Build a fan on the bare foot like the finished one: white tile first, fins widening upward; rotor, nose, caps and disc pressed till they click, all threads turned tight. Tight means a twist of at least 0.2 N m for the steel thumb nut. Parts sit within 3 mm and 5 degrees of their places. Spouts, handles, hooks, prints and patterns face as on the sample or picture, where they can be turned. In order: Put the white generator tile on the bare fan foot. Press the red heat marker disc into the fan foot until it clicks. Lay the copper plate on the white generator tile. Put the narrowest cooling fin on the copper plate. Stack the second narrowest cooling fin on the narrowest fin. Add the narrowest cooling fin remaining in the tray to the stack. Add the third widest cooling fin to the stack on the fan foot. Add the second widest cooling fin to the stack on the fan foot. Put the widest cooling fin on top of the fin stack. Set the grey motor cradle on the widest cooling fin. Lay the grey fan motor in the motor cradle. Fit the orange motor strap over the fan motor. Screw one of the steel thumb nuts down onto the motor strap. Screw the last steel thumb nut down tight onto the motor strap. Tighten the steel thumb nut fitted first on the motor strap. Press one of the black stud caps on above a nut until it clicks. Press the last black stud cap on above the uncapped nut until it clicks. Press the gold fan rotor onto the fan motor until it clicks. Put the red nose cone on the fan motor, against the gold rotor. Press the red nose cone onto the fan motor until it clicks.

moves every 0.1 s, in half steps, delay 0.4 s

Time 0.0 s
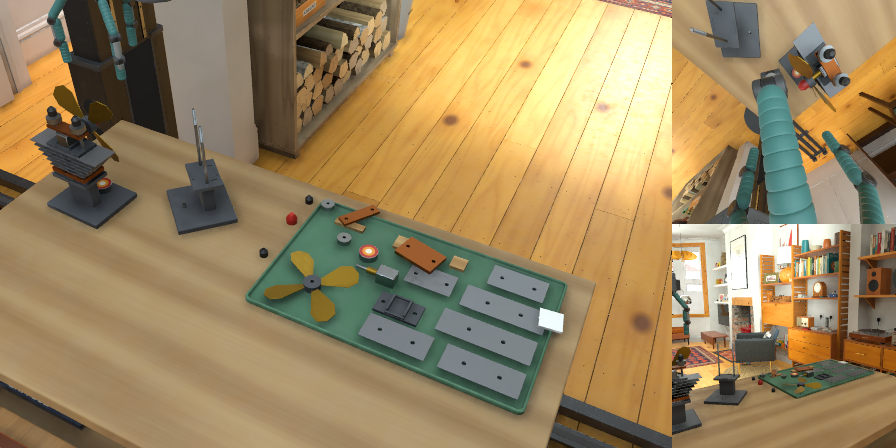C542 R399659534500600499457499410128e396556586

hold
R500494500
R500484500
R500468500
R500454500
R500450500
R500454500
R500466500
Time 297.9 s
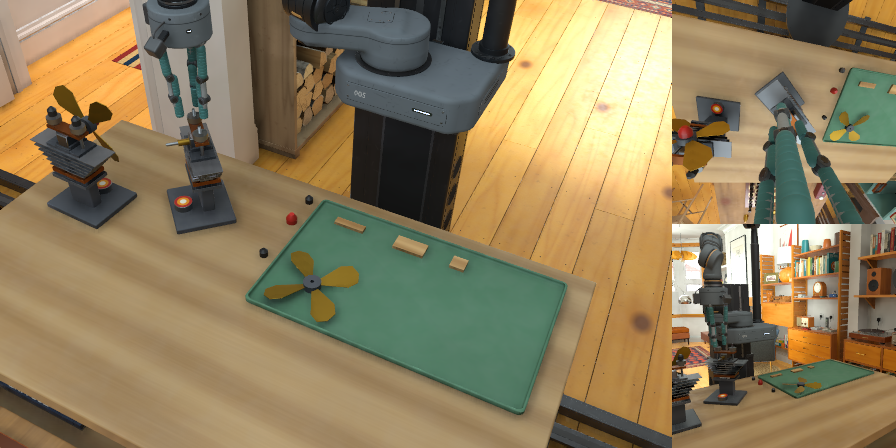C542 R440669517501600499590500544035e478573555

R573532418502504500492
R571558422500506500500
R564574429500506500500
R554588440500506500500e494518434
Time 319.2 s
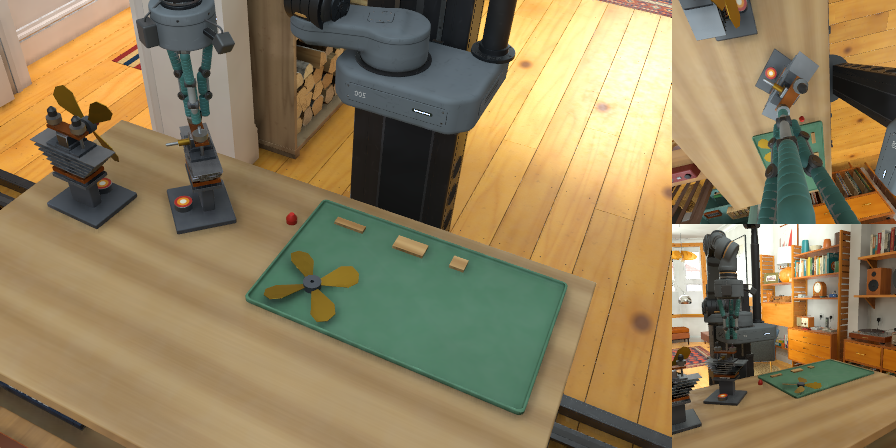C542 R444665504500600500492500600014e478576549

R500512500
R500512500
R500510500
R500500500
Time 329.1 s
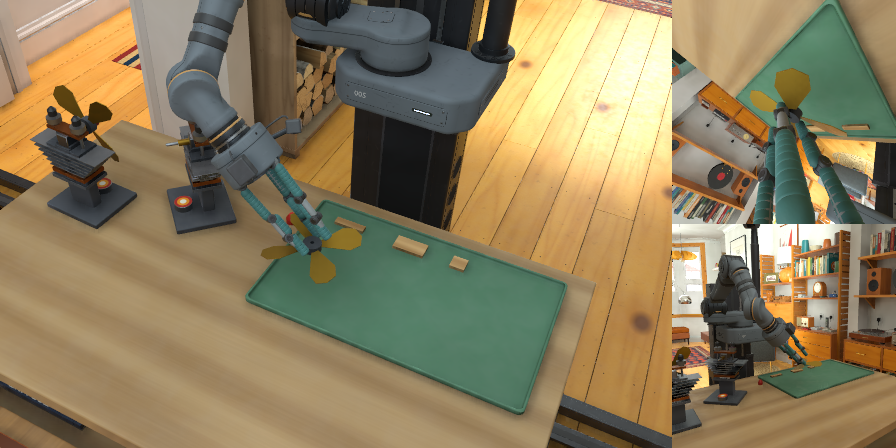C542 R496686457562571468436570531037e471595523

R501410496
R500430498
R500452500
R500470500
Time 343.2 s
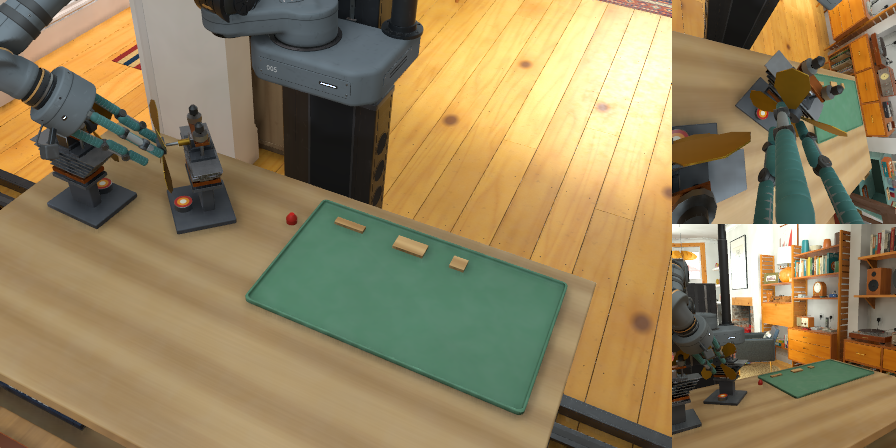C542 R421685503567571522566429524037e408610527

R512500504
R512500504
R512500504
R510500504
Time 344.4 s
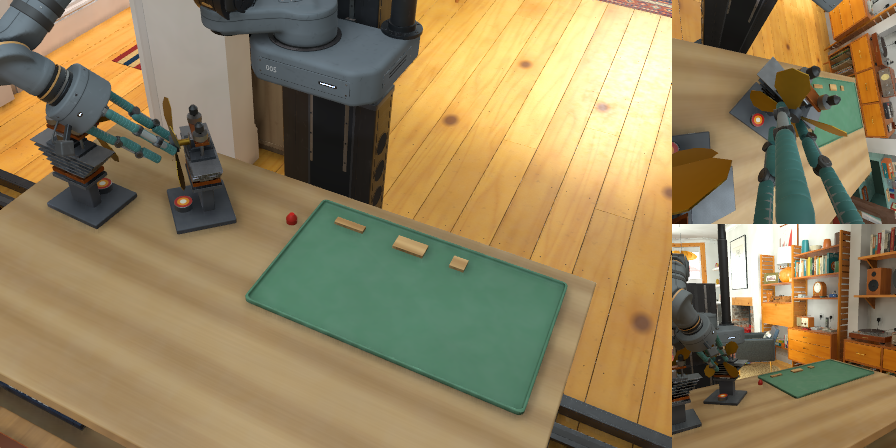C542 R426685505567571522567429524037e411606530

hold
R500500500500500500511
hold
hold
hold
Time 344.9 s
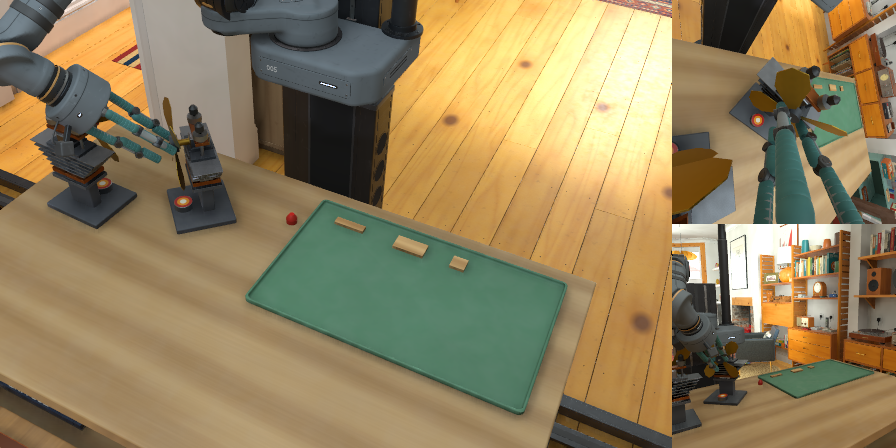C542 R426685505567571522566429524037e410607529

hold
hold
R498486500
R492468497
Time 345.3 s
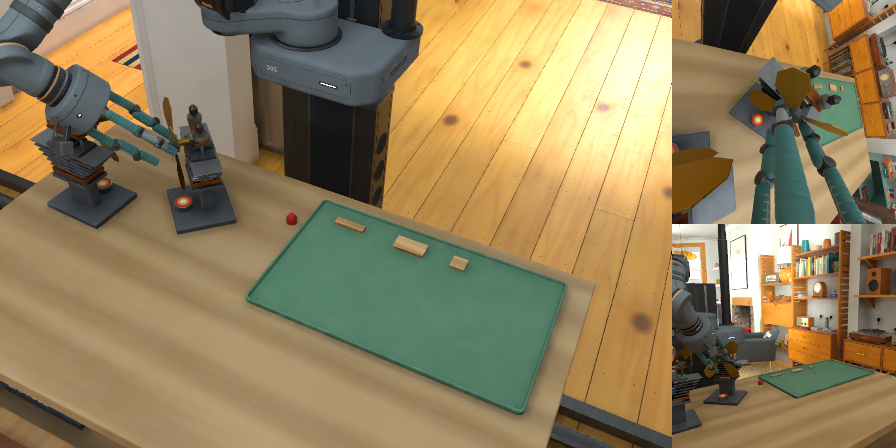C542 R426685505567571522566429524048e410607529

R487440492
R485410490498500498500
R487398492488494498500
R499392492474488496500
R535404497460482496500
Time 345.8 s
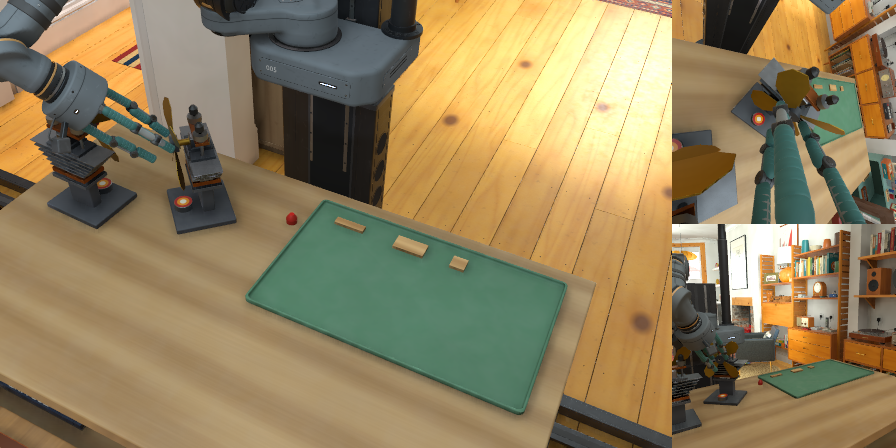C542 R425683505566571522567430525047e410606530

R574424503450476498500
R602454510439472501500
R604480510439472501500
R566492506460482500500
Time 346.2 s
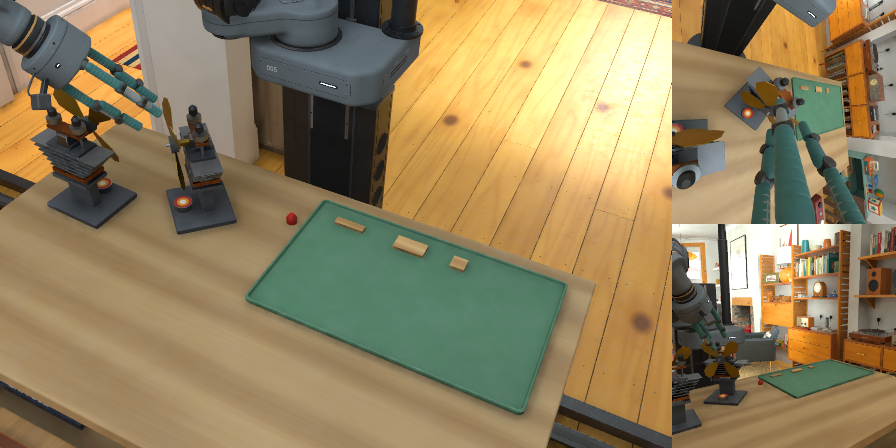C542 R423661503566573517565432534048e413597533

Re520482513
Re512488488
Re513490482
Re513492482
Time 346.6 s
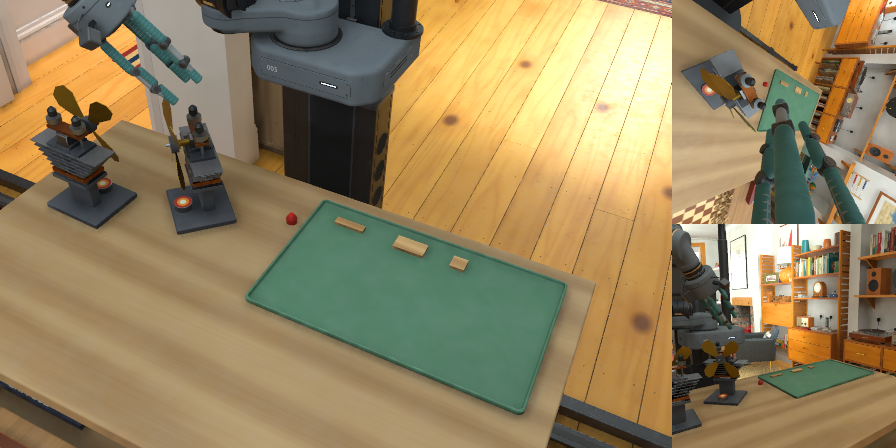C542 R442650504564577498554456571048e428580551

R502500502e515492482
Re517494482
Re517496480
Re517496480
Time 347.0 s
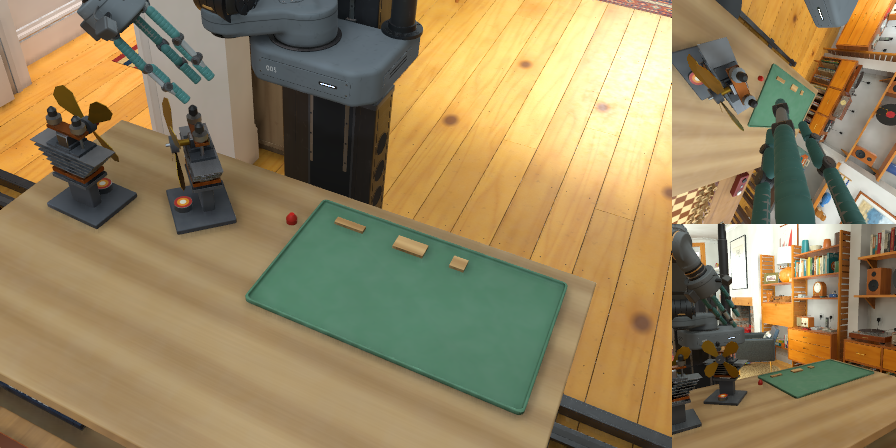C542 R444650504565576495553460575048e432577552

R500500498e518498478
Re518498478
Re517500480
Re517500480
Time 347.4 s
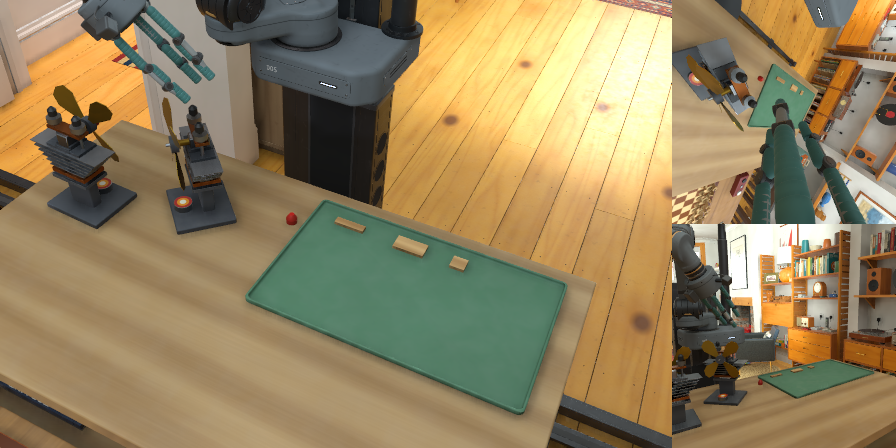C542 R445650504565576495553460575048e436575547

Re518502478
Re518502478
Re517504480
Re515504480
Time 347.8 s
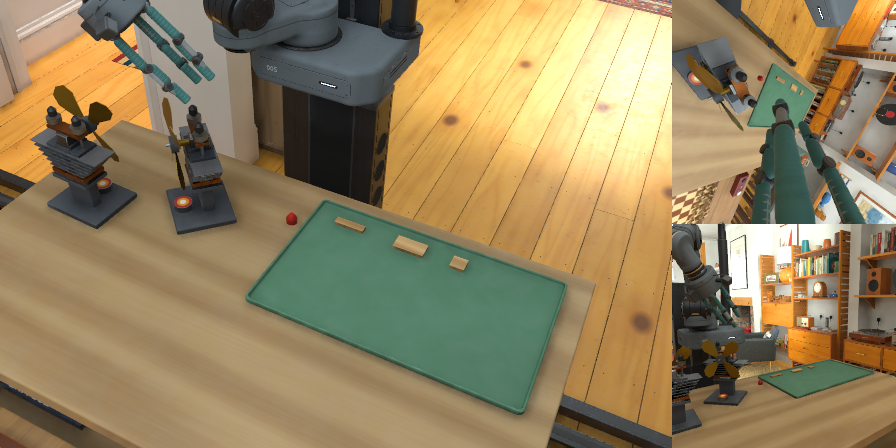C542 R445650504565576495553460575048e439575544

Re515506480
Re515506482
R500500498e513508484
Re513510484
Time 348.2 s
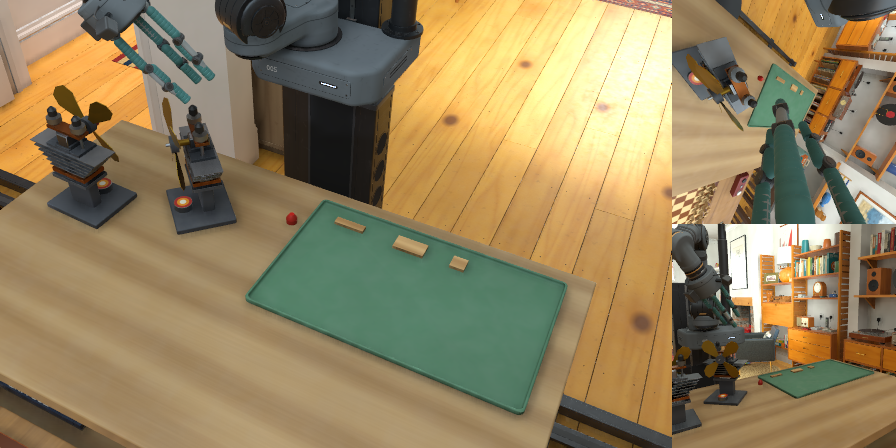C542 R445650504565576495553460575048e443575539

Re513510484
Re512512486
Re510512487
Re510514489
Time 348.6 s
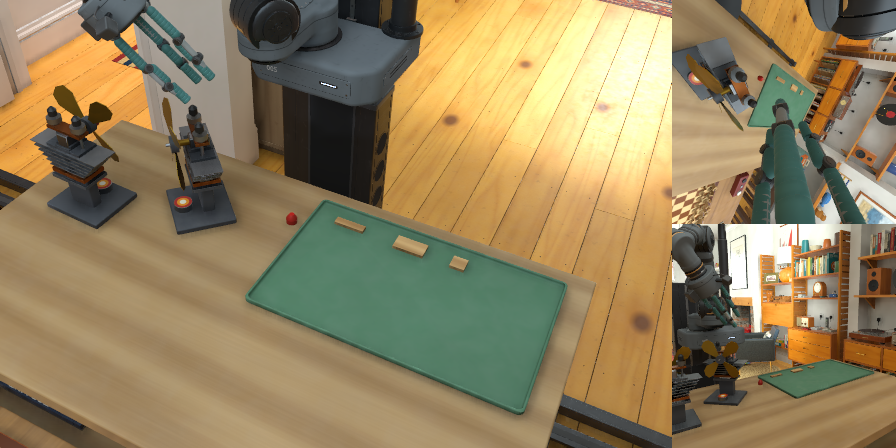C542 R445650504565576495553460575048e446577535

R506504499494496501488e517512493
R544516503469484505500
R586528507442472511500
R600542509429468515500
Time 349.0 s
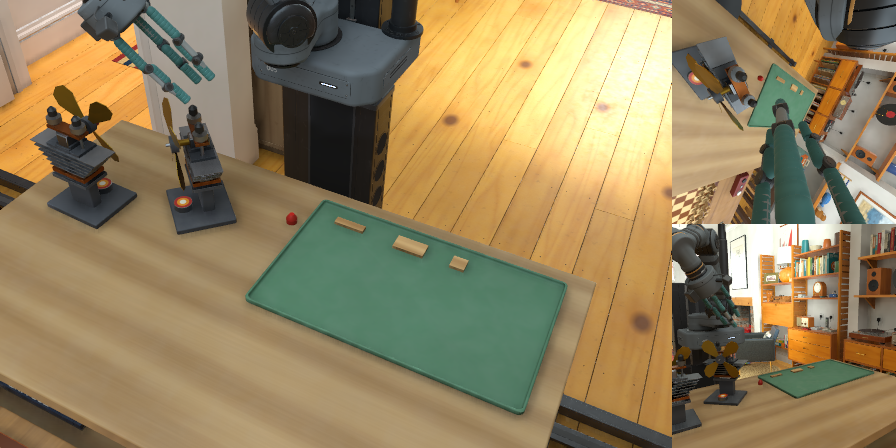C542 R445650504565576495552460575048e448579532

R590554508428466519500
R576568506430466523500
R568578505431468526500
R560586505433470530500e492516527
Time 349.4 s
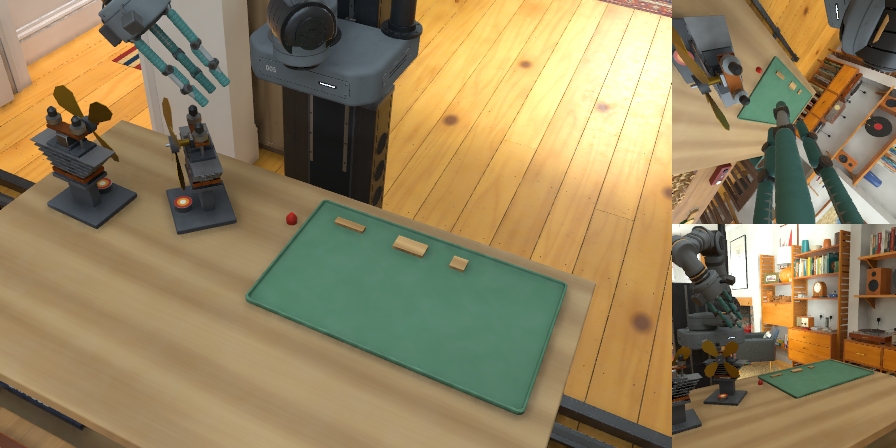C542 R454653504563576485544481588036e460577536

R552594506434470534500e463540531
R540604504438472535500
R530608503444476536500
R518604503454482533500
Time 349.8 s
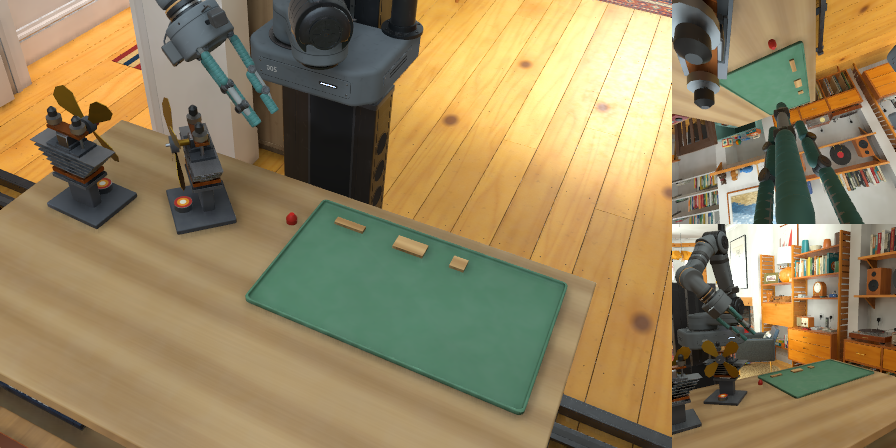C542 R474671505557569455515544588036e470576545

R512594502465486527500
R508576501477490521500
R504560501485494516500
R500542500
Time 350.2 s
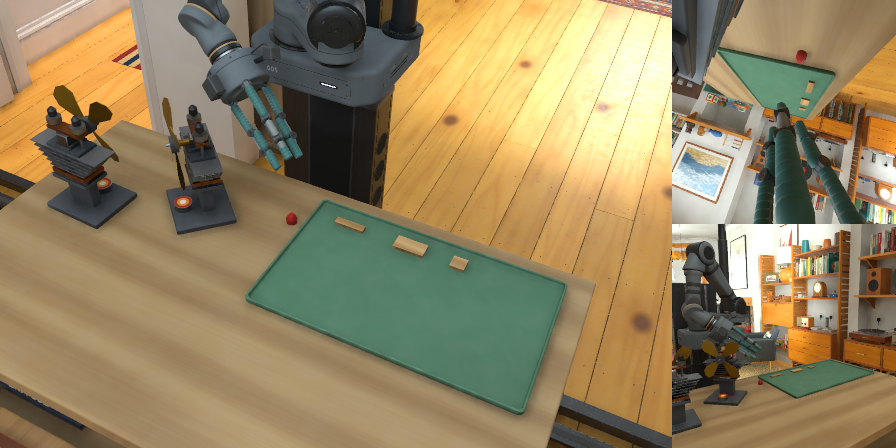C542 R483694506552557436485580559036e450596554

R500524500
R498510500502500502500
hold
hold
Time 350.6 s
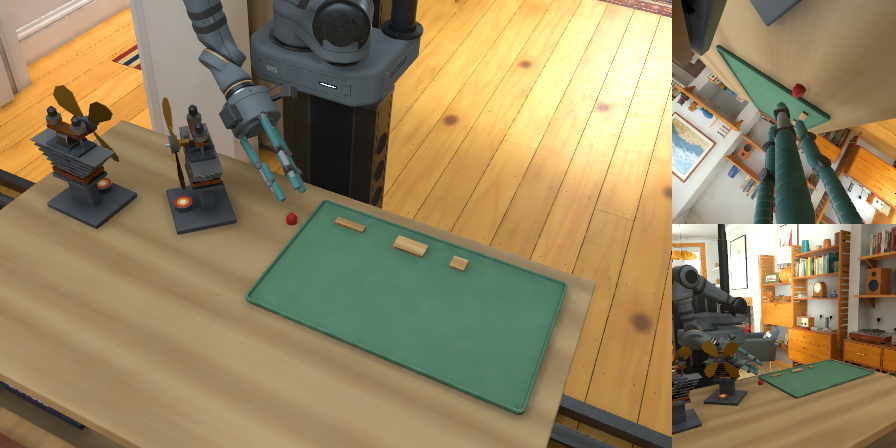C542 R485708506549551430472586543036e442612558

hold
hold
hold
hold
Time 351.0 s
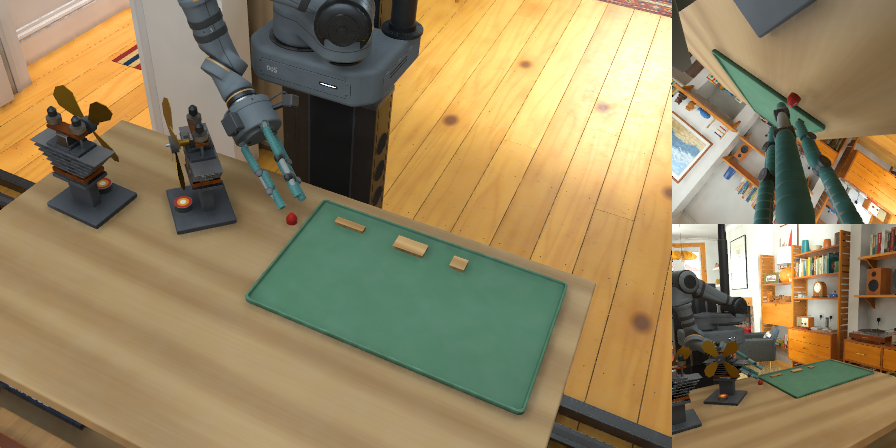C542 R485712506548552430470585543036e441615558

R500500498
R499502494
R500504490
R500504488
R500502490
R497502491
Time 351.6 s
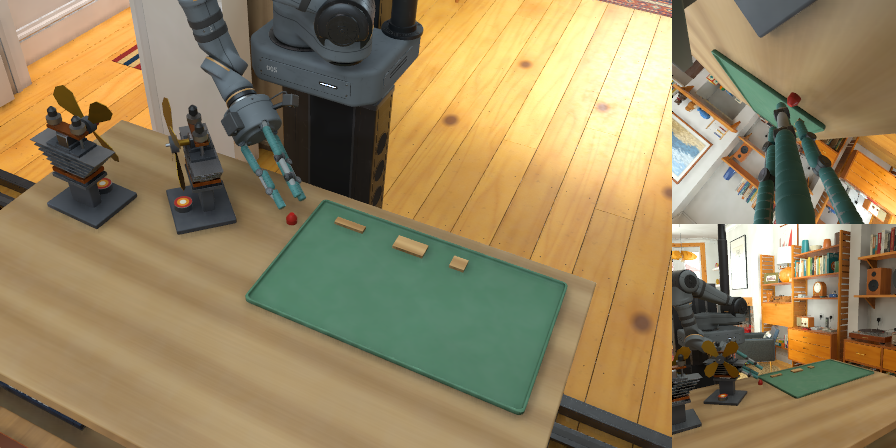C542 R485711506548552430470585543036e442614558

R499506496
R500510498
R500512500
R500512500
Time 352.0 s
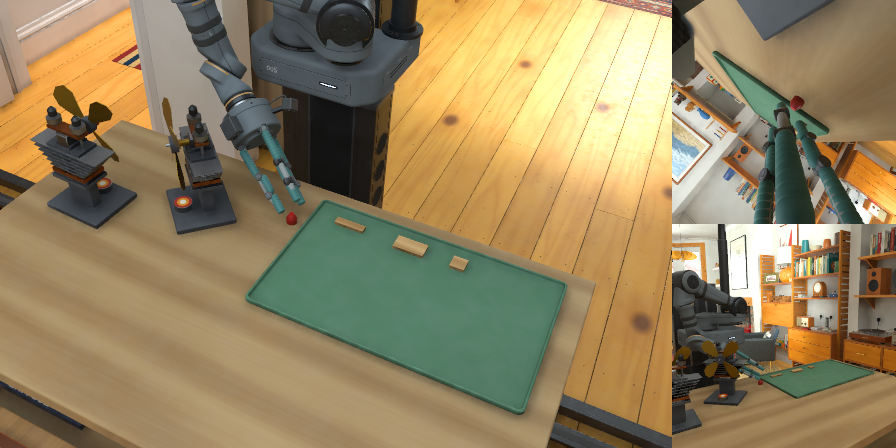C542 R484712503548552430470585543036e441615555

R500512500
R500512500
R500510500
R500510500
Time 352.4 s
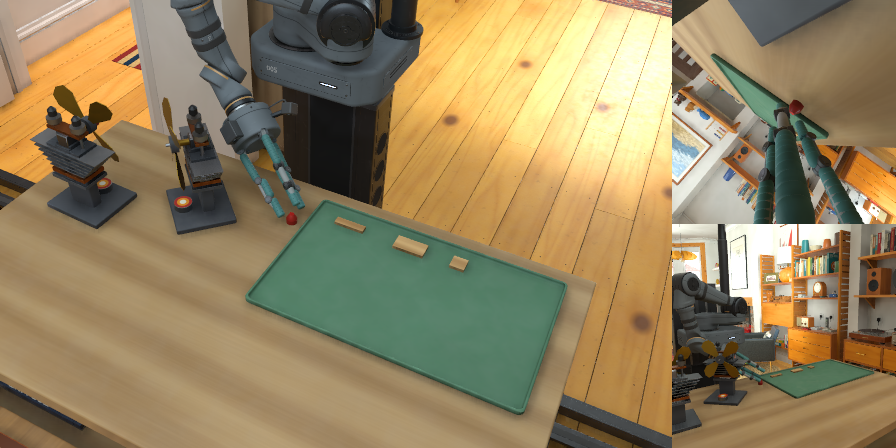C542 R484714503548552430470585543036e441617555

R500512502
R500512502
R500510500
R500500500
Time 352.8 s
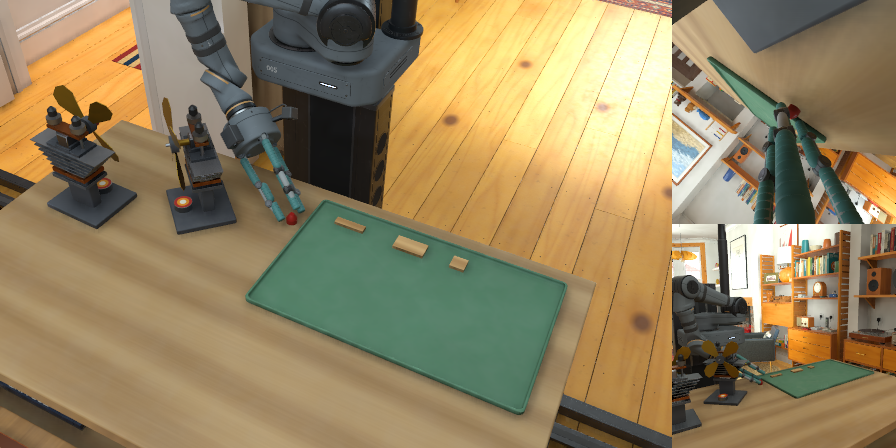C542 R484717503548552430471585543036e440620555

hold
hold
hold
hold
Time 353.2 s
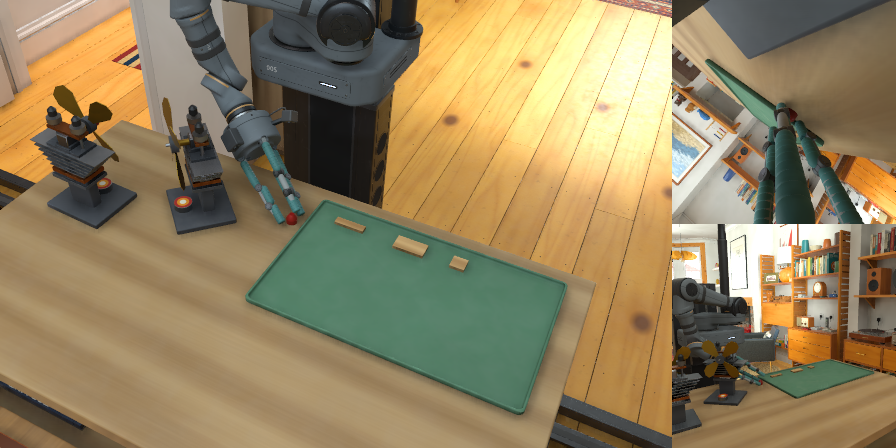C542 R484718503548552429471586543036e439622555

hold
R500500500502502498482
hold
R500498500500500500500
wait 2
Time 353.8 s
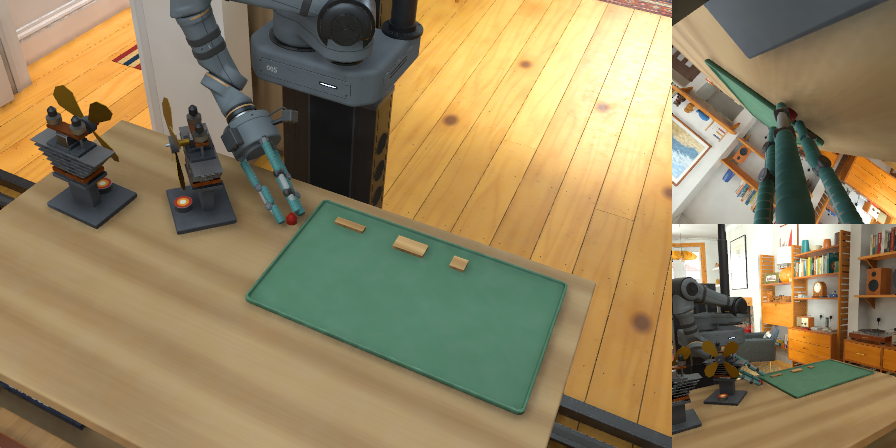C542 R484718503548552430471585543036e439622555

hold
R500496500
R500490500
R500484500
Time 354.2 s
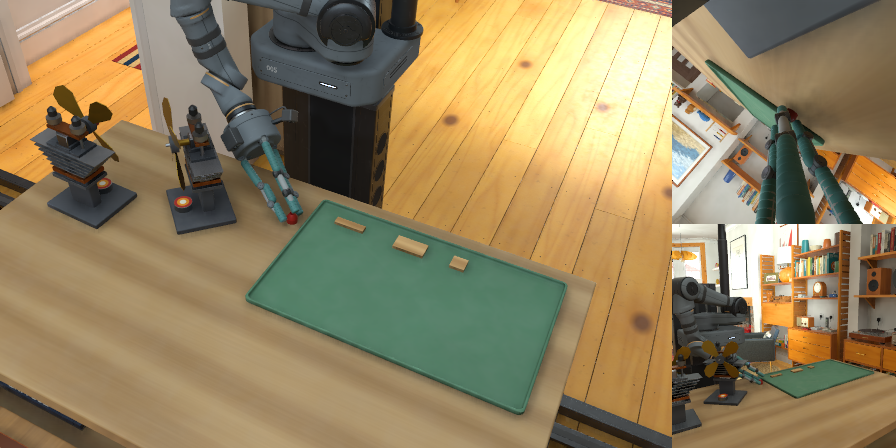C542 R484718503548552430471585544026e439621555

R500478500
R500478500
R500482500
R500490500
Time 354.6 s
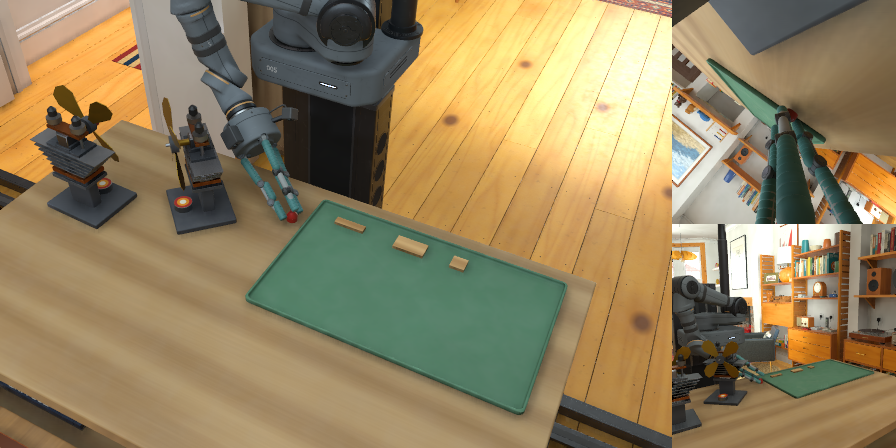C542 R484716503548552430471585544025e440619555

R500496500
R500498498
hold
R500500500
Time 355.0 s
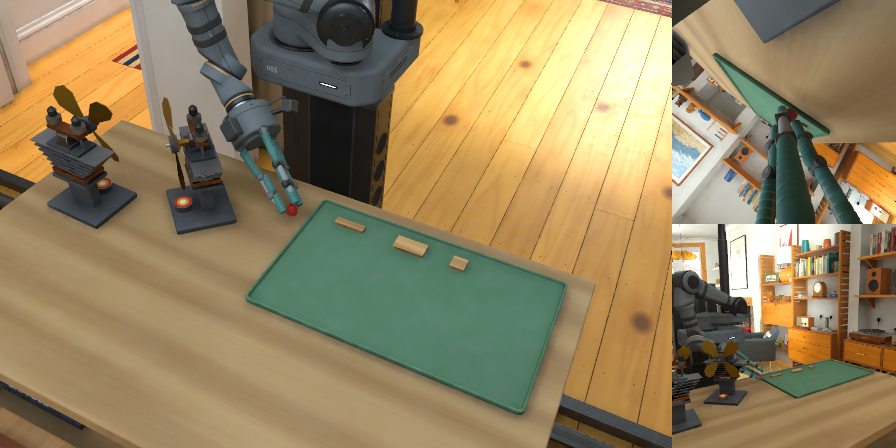C542 R484712503548553430471585544025e441615555

hold
hold
hold
hold
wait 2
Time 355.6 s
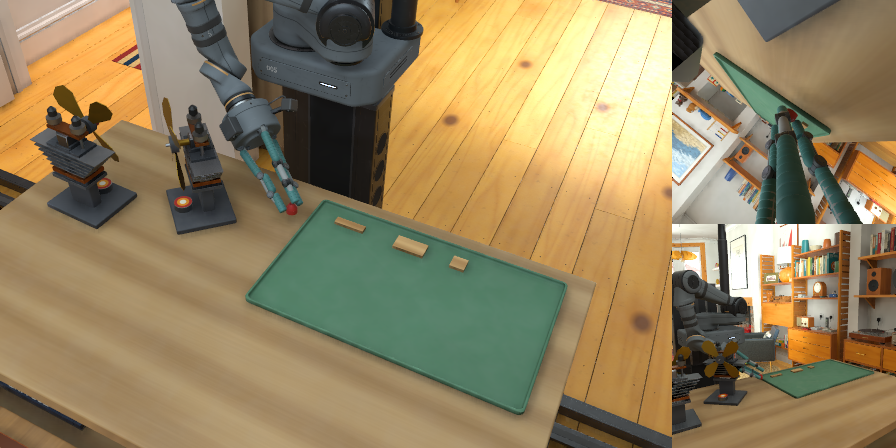C542 R484712503548552430471585544025e441615555

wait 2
R500484500502500498500
R500464500507502497500
R496434501518506491500
R492408501527512482500e572382477
R482392499538518476500e604374472
R476386498547522471500e612386469
R464388498553526470500
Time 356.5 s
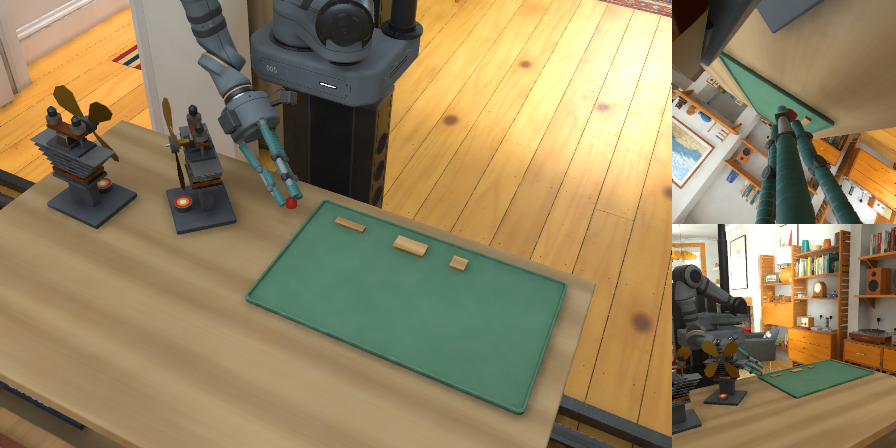C542 R484704503548556432475583550025e446604553

R452394499560530469500
R436402498563536469500
R421412498567540474500
R410426496568544478500
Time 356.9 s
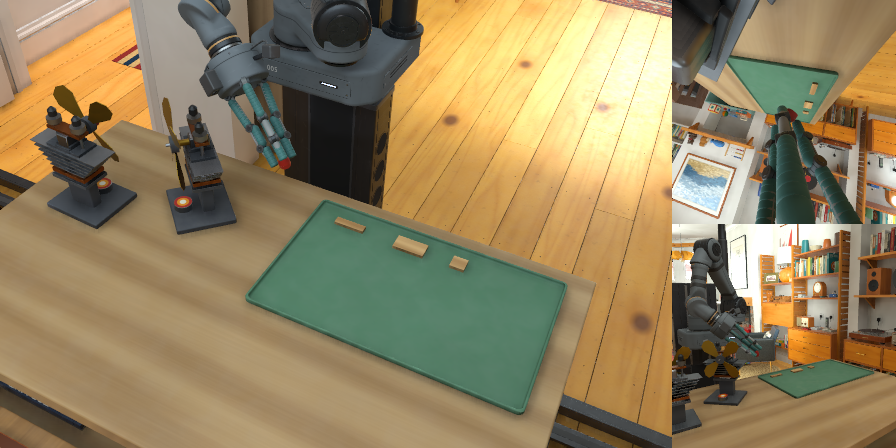C542 R479682503549567444496566575025e465582548

R398438494570546482500
R387458495569546486500
R380478493566548490500
R374502492566548494500
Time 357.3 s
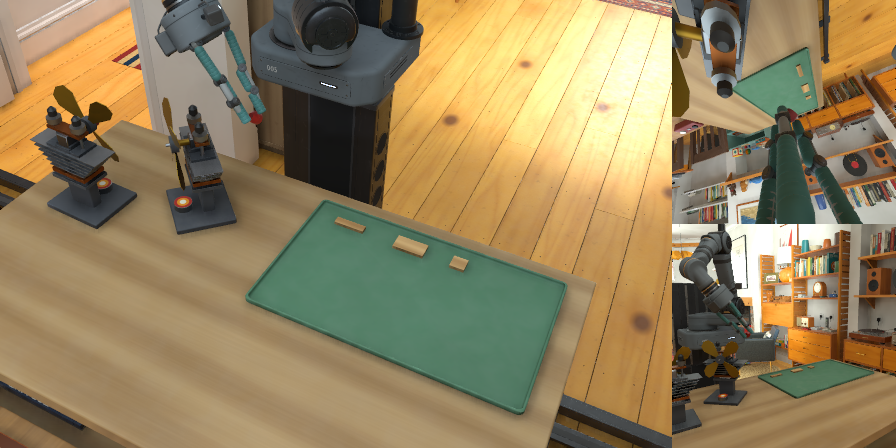C542 R462660503550581470534513593025e475574541

R374526492563544500500
R390552493554538504500
R414570495544532505500
R444572497532524505500
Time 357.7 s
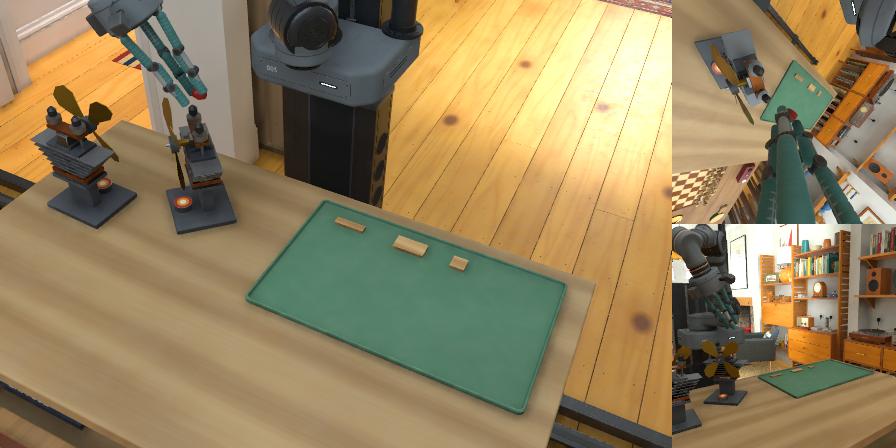C542 R439653502550586493560471574025e458578533

R466566499521518505500
R484550501513510506500
R494534501507506505500
R498518500504502503500
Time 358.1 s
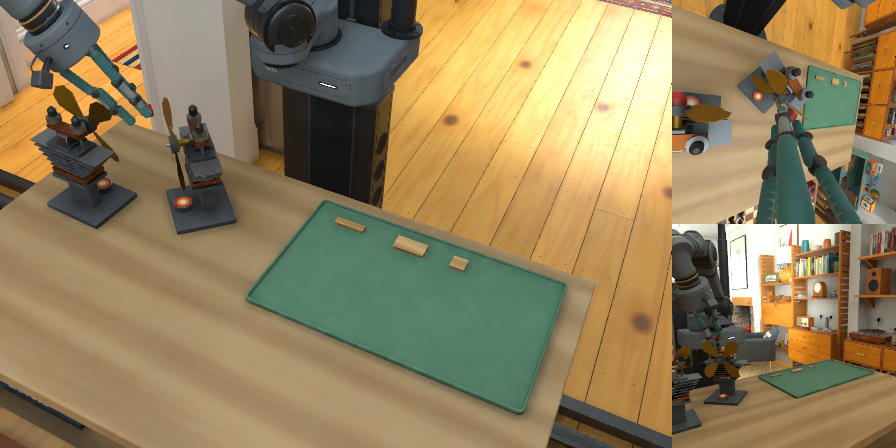C542 R418665501551585513576448540025e433593522

R500506500
hold
hold
hold
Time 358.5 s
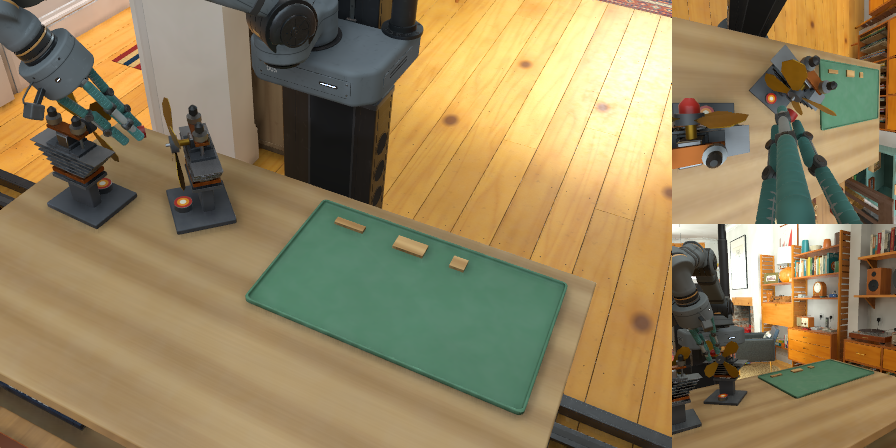C542 R415674501549585517580448529025e429601518

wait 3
R500502500
R506510501
R514520504
R519530507
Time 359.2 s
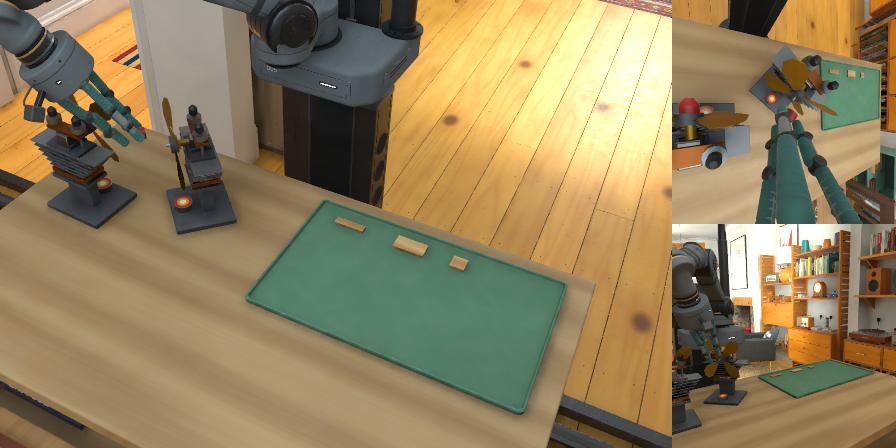C542 R415674501549585518580448529025e428601517

R523534508
R519528505
R510518504e516510500
R504508503
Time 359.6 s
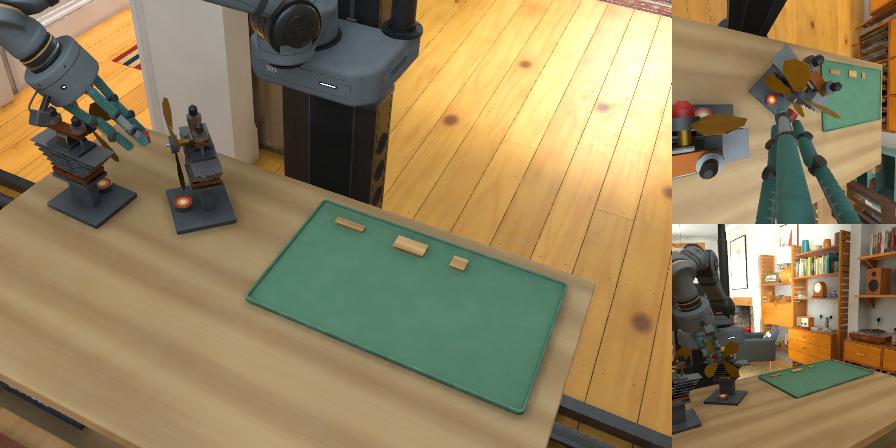C542 R417678502550585518580447529025e430602517

hold
hold
hold
hold
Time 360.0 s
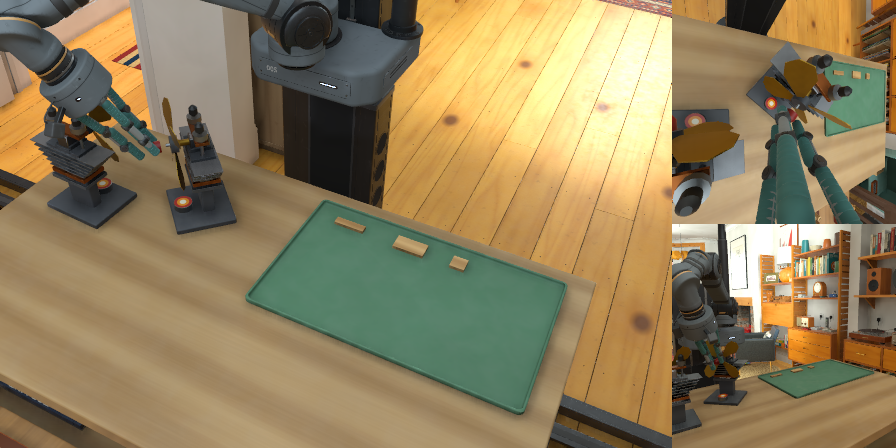C542 R420683503549585518580448529025e433603517

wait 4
R502498500
R506496503
R508498503
R508500503
R508500503
R508500503
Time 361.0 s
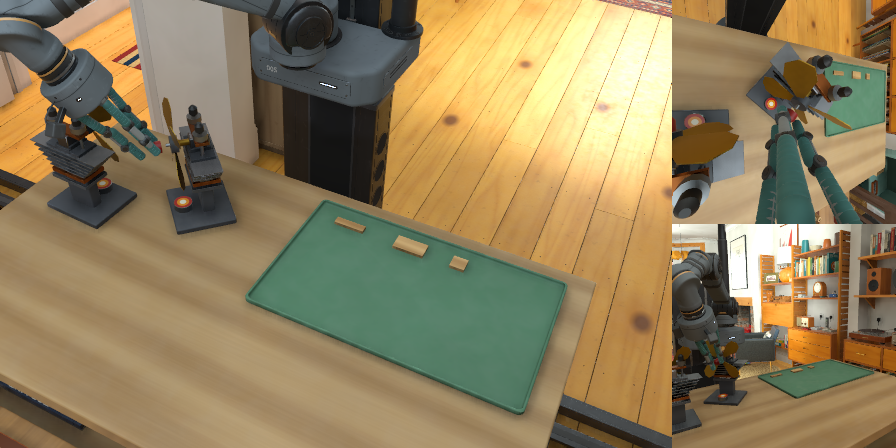C542 R420683503549585518580448529025e434603517

R510500504
R512500504
R512500504
R508500503
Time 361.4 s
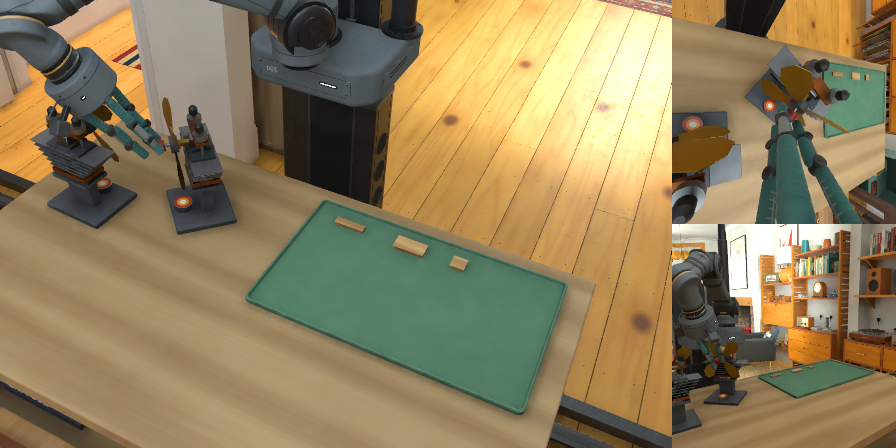C542 R422683504549585518580448529025e435603518

R500500500
hold
hold
hold
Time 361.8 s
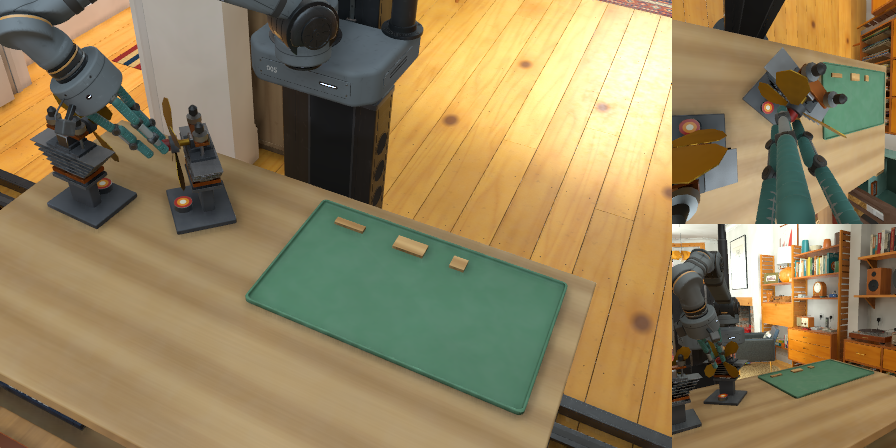C542 R424683504549586517580448529025e437601518

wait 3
R502500502
R506500503
R508500503
hold
R502500500500500500500
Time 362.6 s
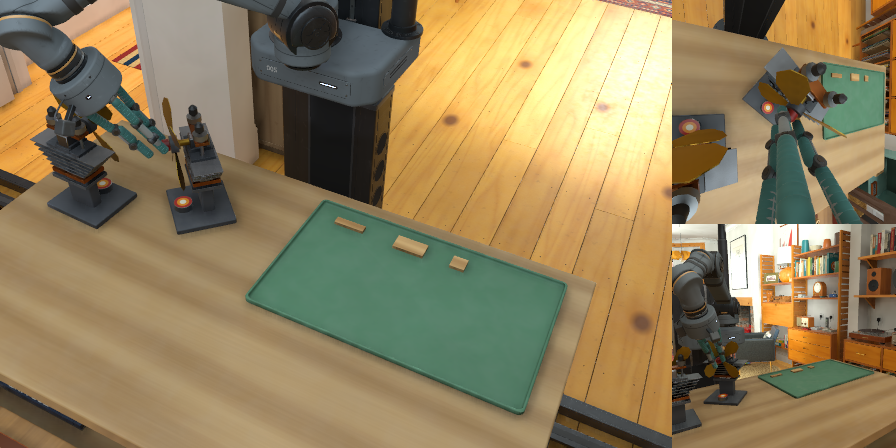C542 R424683504549585518580448529025e437602518

hold
hold
hold
hold
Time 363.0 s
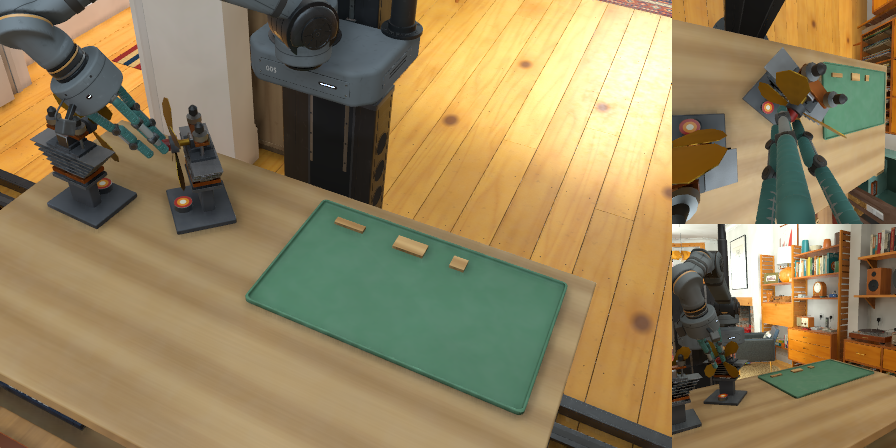C542 R424683504549586517580448529025e437601518

hold
hold
R502500502500500498511
hold
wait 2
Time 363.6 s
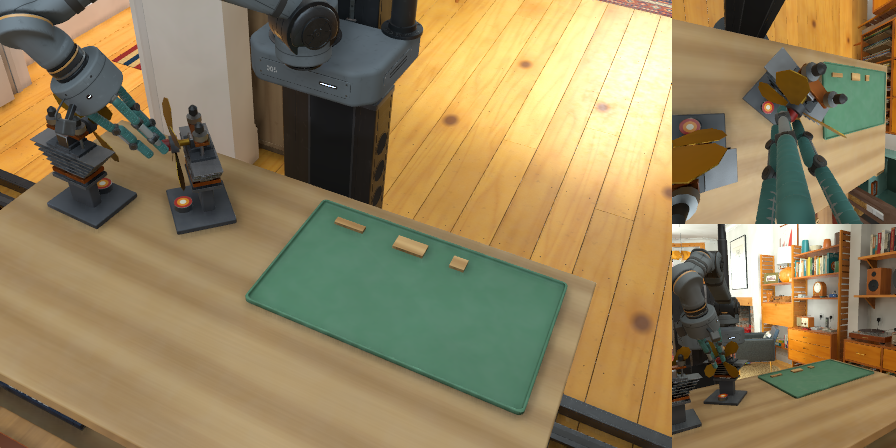C542 R424683504549586517580448529025e437601518

hold
hold
R489494494
R477488490500498500500
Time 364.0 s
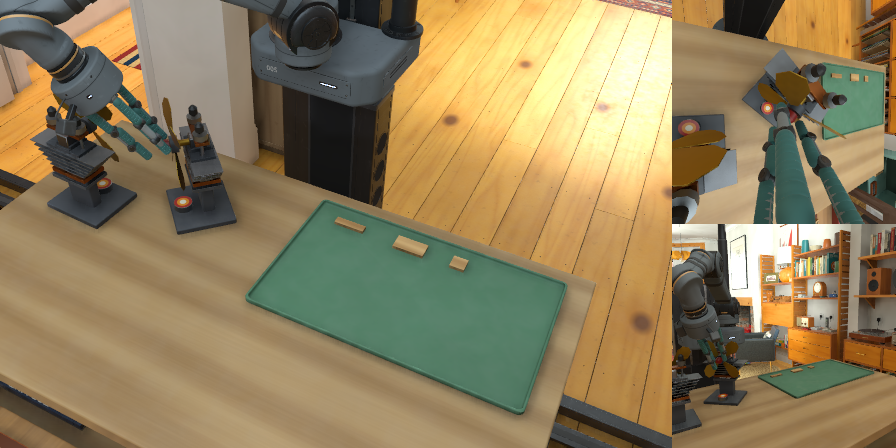C542 R424683504549585518580448529036e437602518

R475478490498496502500
R479464493496492501500
R491436493487480504500
R499408494477466506540
R513390496470452510540
